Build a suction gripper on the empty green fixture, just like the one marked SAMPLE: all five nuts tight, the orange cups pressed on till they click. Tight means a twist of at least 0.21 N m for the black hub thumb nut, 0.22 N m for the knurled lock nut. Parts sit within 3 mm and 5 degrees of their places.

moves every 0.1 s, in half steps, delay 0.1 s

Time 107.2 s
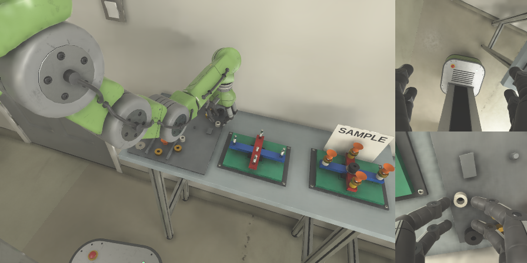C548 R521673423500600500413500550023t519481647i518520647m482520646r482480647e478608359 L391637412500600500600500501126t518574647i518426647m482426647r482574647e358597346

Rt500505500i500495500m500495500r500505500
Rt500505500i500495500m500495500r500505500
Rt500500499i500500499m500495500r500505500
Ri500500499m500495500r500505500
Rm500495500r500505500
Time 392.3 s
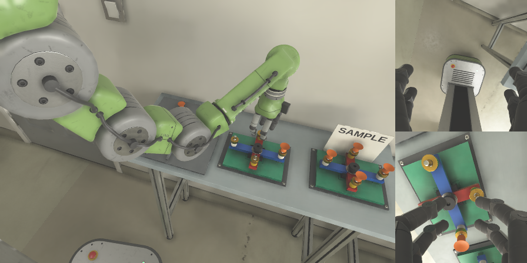C548 R550650390500600500561500580038t519473646i518527646m482527646r482473646e489607346 L391637412500600500600500501126t518574647i518426647m482426647r482574647e358597346

R415512566500496500500
R415512566500494500500
R415512568502494500500
R415512568502496502500
R415512566502496502500
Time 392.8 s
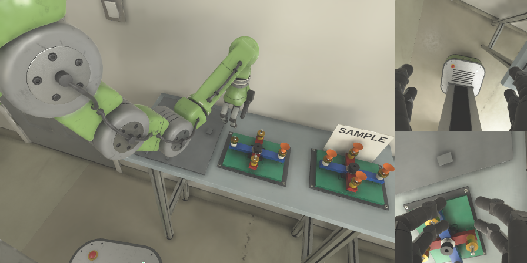C548 R529654407501600500557500582038t519473646i518527646m482527646r482473646e479611351 L391637412500600500600500501126t518574647i518426647m482426647r482574647e358597346

R415512566502494500500
R415512566502494500500
R415512566500496500500
R417510567500496500500
R415512566502494500500
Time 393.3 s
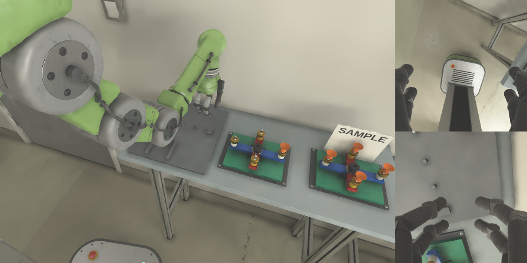C548 R507658425500600500554500584038t519473646i518527646m482527646r482473646e471610359 L391637412500600500600500501126t518574647i518426647m482426647r482574647e358597346

R422510561
R431508555502496500500
R448506542
R463502528502498500500
R482502511502498500500
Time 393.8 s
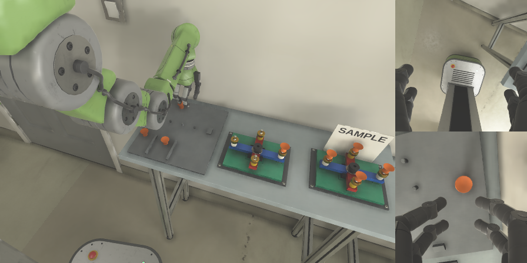C548 R489661441500600499550500586038t519473646i518527646m482527646r482473646e465607368 L391637412500600500600500501126t518574647i518426647m482426647r482574647e358597346

R493498503
hold
hold
R502514498
R504532501
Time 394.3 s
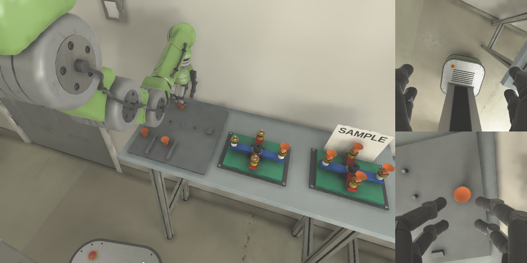C548 R487661443500600500550500587038t519473646i518527646m482527646r482473646e464606369 L391637412500600500600500501126t518574647i518426647m482426647r482574647e358597346

R504546501
R502548498t500502500i500498500m500498500r500502500
R500540498t500504500i500496500m500496500r500505500
R499526496t500504500
R498510498t500504500i500496500m500496500r500504500
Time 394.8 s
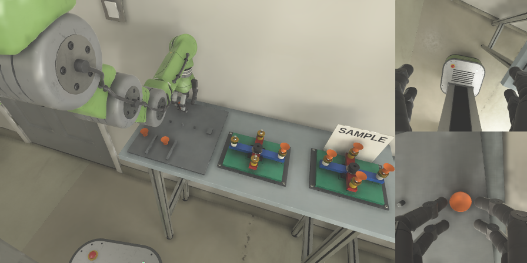C548 R487672443500600500550500587035t519475646i518526646m482525646r482475646e465606369 L391637412500600500600500501126t518574647i518426647m482426647r482574647e358597346

Rt500504500i500496500m500496500r500504500
Rt500504500m500496500r500504500
R498498498t500504500i500497500m500496500r500504500
Rt500504500i500497500m500496500r500504500
Rt500504500i500497500m500496500r500504500
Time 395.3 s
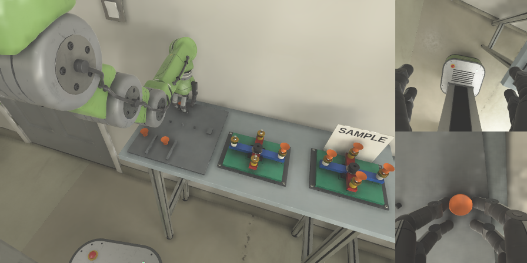C548 R487673443500600500550500587023t519481646i518520646m482520646r482481646e465607369 L391637412500600500600500501126t518574647i518426647m482426647r482574647e358597346

Rt500504500i500497500m500496500r500504500
Rt500504500i500497500m500496500r500504500
Rt499504500i500496500m500496500r500505500
Rt499499500i500501500m500496500
Rm500496500r500505500
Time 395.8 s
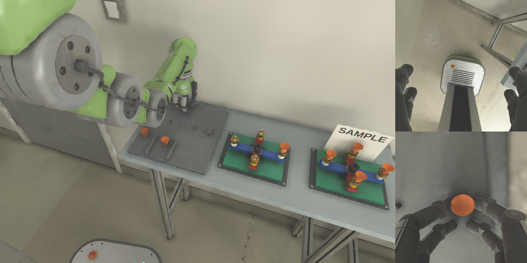C548 R487673443500600500550500587016t518486647i518518647m482513646r482488646e465607369 L391637412500600500600500501126t518574647i518426647m482426647r482574647e358597346

Ri500501500m500496500r500505500
Rm500496500r500505500
Rm500496500r500505500
Rm500496500
Rm500495500
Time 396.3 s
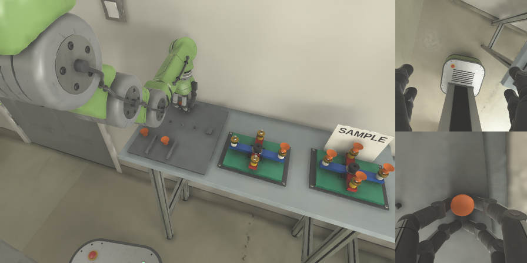C548 R487673443500600500550500587018t518485647i518519647m482509646r482493647e465607369 L391637412500600500600500501126t518574647i518426647m482426647r482574647e358597346

R498494498t500504498i500494498m500495497r500506497
R498492498t500502500i500498500m500497499r500502499
R498488498t500504500i500496500
R500486498t500502500i500496499m500494498r500506498
R500488498t500505497i500490496m500488495r500512495
